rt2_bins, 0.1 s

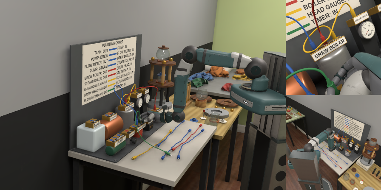R 588 -290 86, 93 10 -35, 12 -99 3, 2, tips 20 34 106, 18 57 109, 7 45 62. Base. Camera 1061 1523 777, -25 -93 -27, -97 25 6

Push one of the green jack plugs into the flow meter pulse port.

0 128 128 128 128 128 128 255 128 128 128 128 128 128 128 128 128 128 128 128
